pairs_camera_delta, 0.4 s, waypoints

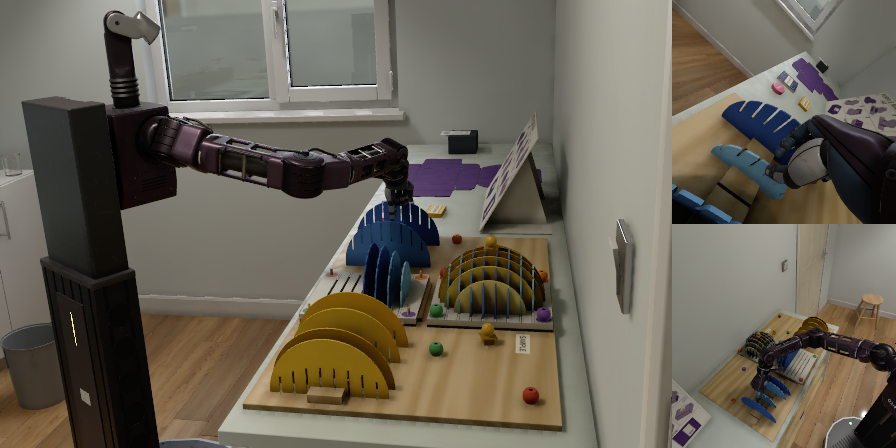R 148 -24 1959, 6 95 30, 23 -30 93, 3, tips 18 27 105, 18 51 105, 5 33 54, -8 32 49, -18 32 46. Base. Camera 683, -6 -95 -30

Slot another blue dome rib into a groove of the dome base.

position x=+0 y=+25 z=+6 rotation rx=+0.0 ry=-0.4 rz=-0.1 grip=-1 thumb thumb_x=+1 thumb_y=+0 thumb_z=+0 index index_x=+0 index_y=+0 index_z=+0 middle middle_x=+0 middle_y=+0 middle_z=+0 ring ring_x=+0 ring_y=+0 ring_z=+0 little little_x=+0 little_y=+0 little_z=+0
